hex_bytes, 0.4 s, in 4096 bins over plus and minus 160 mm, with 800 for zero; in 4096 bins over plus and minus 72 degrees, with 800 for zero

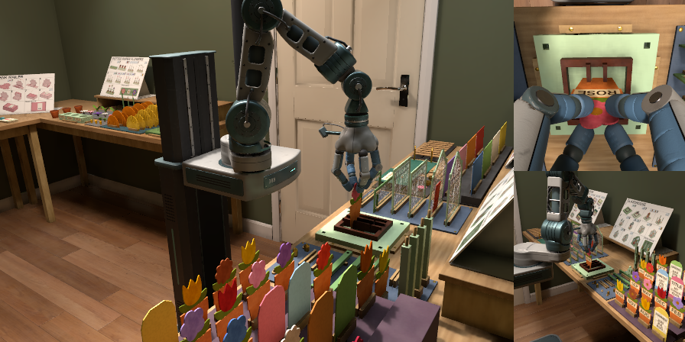R 248 416 1077, 3 100 -3, 99 -3 14, 23, tips 0 -21 158, 21 0 157, 0 21 157, -21 0 157. Base. Camera 552, -1 32 95, 100 4 0

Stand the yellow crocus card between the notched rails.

7F07E16F4800800800DC1800800800800800800800800800800800800800800800
